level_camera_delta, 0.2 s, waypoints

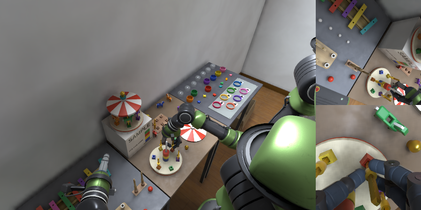R 73 861 592, 9 100 1, 99 -9 13, 3, tips 0 -11 145, 12 9 147, -12 9 147. L -175 597 276, -20 81 55, 16 -52 84, 126, tips 0 75 145, 12 -74 147, -12 -74 147. Base. Camera 934, 0 70 72, 100 0 0

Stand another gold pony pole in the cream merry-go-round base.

R501507500500500500497t500508496i500492497m500493498 L500500500 B500500500
